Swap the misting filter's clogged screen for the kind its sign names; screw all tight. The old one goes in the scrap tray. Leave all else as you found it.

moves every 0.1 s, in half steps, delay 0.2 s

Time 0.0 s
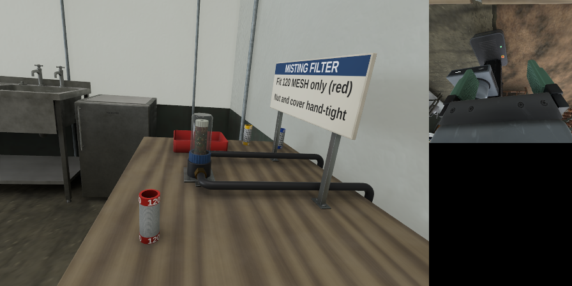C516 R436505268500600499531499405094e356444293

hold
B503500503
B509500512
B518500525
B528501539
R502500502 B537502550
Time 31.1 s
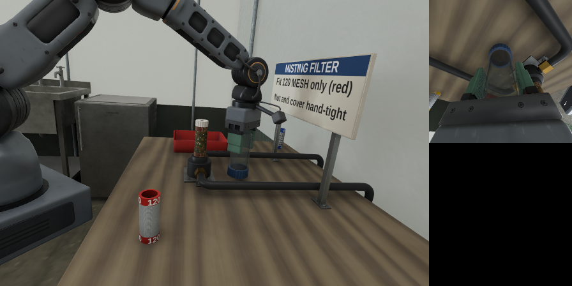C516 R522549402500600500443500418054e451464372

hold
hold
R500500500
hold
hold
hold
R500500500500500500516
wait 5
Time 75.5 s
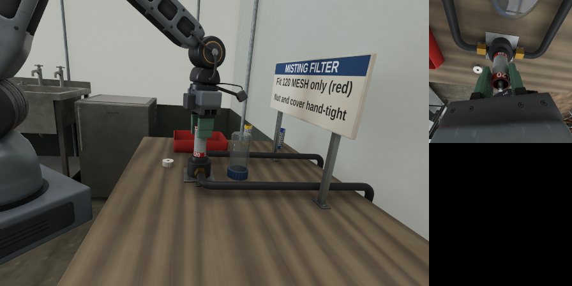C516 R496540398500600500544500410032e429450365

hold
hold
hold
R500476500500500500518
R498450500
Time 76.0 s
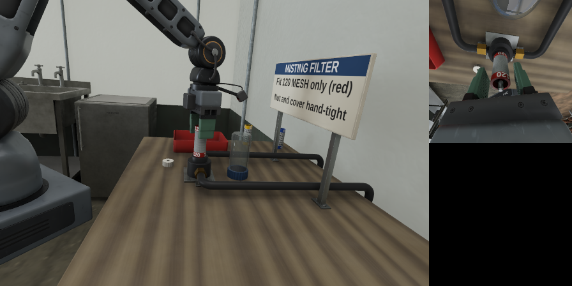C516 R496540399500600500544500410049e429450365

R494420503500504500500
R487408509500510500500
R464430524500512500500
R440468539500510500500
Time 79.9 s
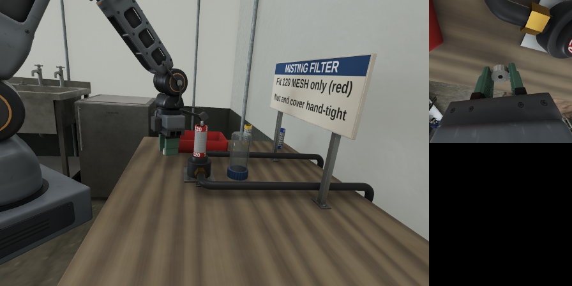C516 R472555413500600500569500428031e423449370

R513438493500386500500
R517440490500386500500
R523442487500386500500
R528446483500386500500
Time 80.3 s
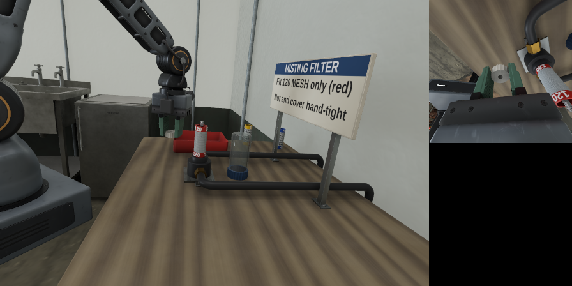C516 R475541412500600500600500502031e419447366

R534452478500384500500
R541460473502386500500
R545468473502386500500
R547476471500390498500
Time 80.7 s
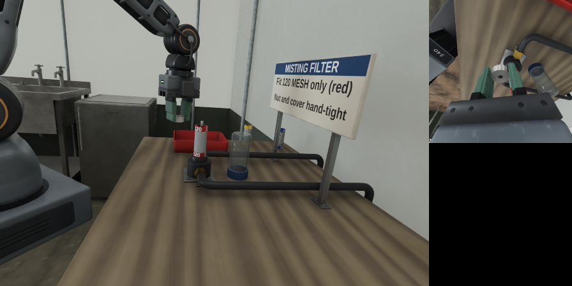C516 R481530408500600500566500575031e418446363

R547480471500398498500
R541488473500420500500
R536496478500446500500
R525504485500472500500
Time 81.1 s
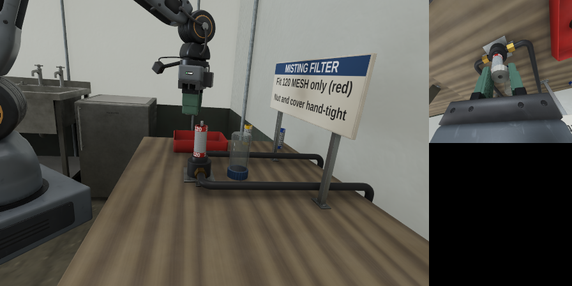C516 R490526402500600500504500600031e421447363

R515508490500490498500
R508510495
R504508498500500500500
hold
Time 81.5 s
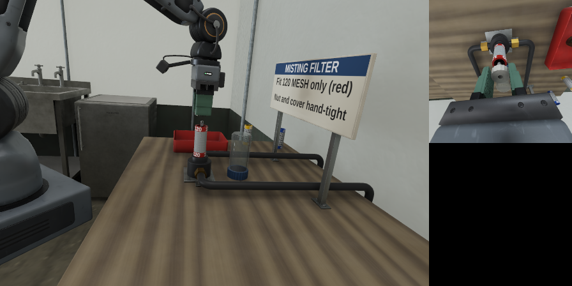C516 R495526399500600500479500598031e424448363

R500502500
hold
hold
hold
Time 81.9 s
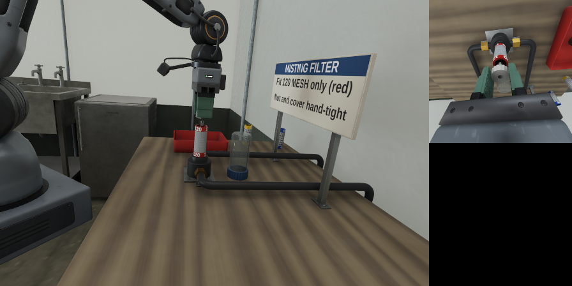C516 R496527398500600500479500598031e424448363

R500508500
R500516500
R500518500
R500510500
R500504500
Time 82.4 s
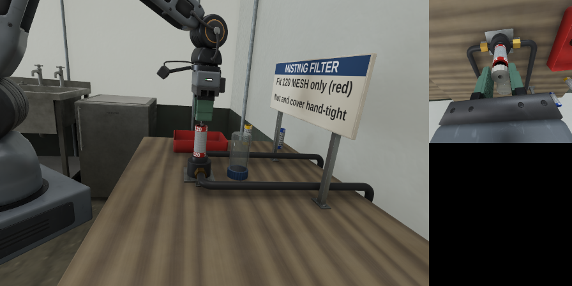C516 R496529398500600500479500598031e425448364

hold
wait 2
R500504500
R500508500500508500500
R500508500500550500500
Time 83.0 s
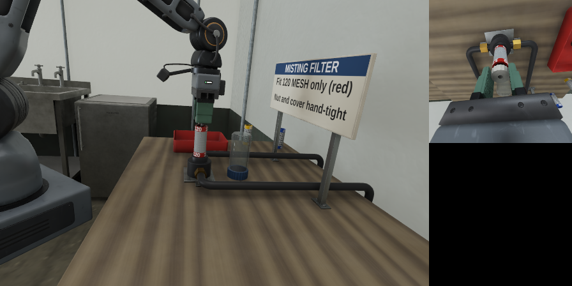C516 R496530398500600500479500598031e426448364

R500504500500594500500
R500502500500618500500
R500502500500622500500
R500502500500624500500
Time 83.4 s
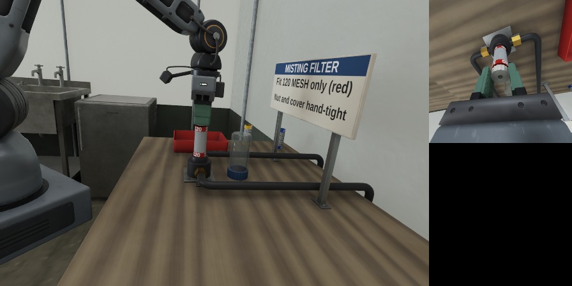C516 R496532398500600500523500597031e426448364

R498502500500624502500
R498502500500622502500
R498502500500622502500
R498502502500624502500
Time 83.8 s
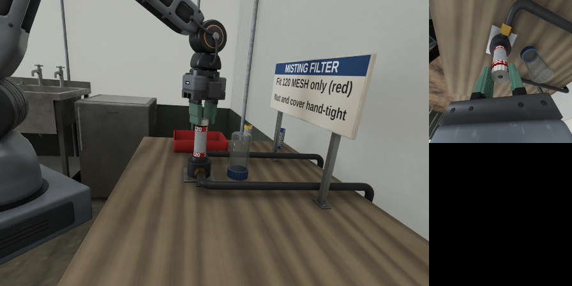C516 R496532398500600500590500543031e426448364

R498502502500624502500
R498502502500624502500
R498502502500624502500
R500502502500624502500
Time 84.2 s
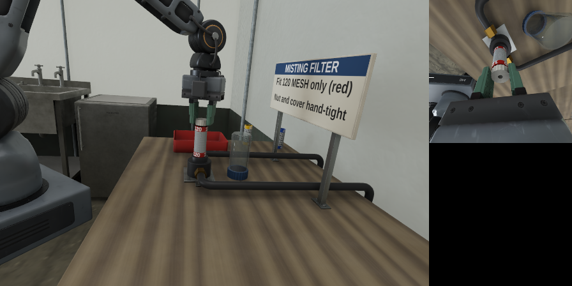C516 R495532398501600500590499457031e425448364

R500502502500624502500
R500502502500624502500
R500502502500622502500
R500502502500622500500
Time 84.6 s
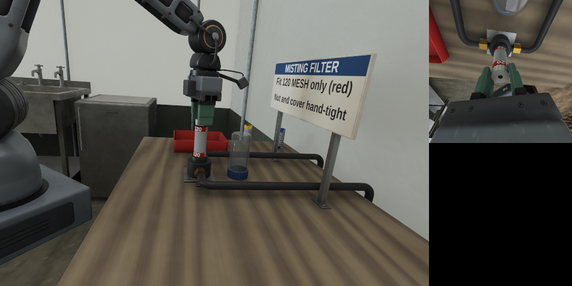C516 R495532398500600499522499403031e426448364

R500502502500624500500
R500502502500624500500
R500502502500624500500
R500502502500624500500
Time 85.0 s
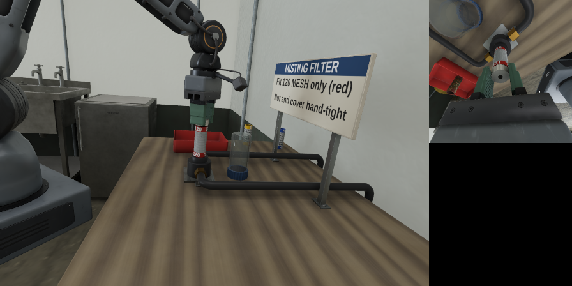C516 R495532399500600499438500421031e426448364

R500502502500624500500
R502502502500622500500
R502502502500622500500
R502502500500624500500
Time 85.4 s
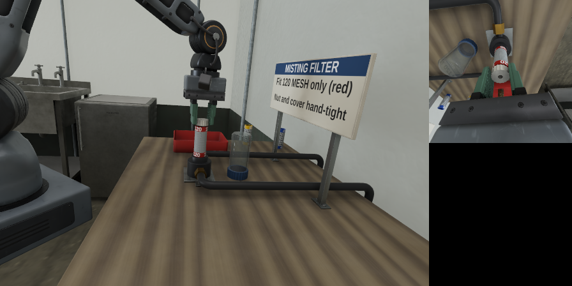C516 R496532399500600500400500499031e426448364

R500502500500616500500
R500502500500574500500
hold
R500502502500506500500
